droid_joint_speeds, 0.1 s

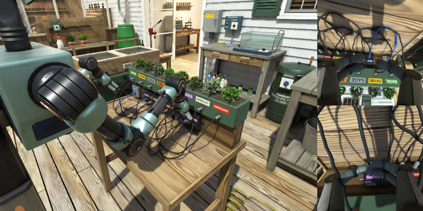R joints 28 -9 94 -11 -105 -84, 600 -194 111, 29 -4 -96, 14 99 0, 5, tips 0 -12 131, 12 8 132, -12 12 132. L joints 10 -5 138 -6 -113 -94, 483 231 203, 56 1 -83, -1 100 1, 24, tips 0 21 129, 12 -20 130, -12 -20 130. Torso joints 708. Base. Camera -67 -655 629, 64 61 -47, 68 -73 -3

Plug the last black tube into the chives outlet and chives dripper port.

[0.10, 0.06, -0.60, 0.07, 0.46, 0.10, 1.00, 0.000, 0.000, 0.000, 0.000, 0.000, 0.000, 0.000, 0.000, 0.000, 0.00, 0.00, -0.01, 0.00, 0.00, 0.00, 0.81, 0.000, 0.000, 0.000, 0.000, 0.000, 0.000, 0.000, 0.000, 0.000, 0.000, 0.000, 0.000, 0.00]
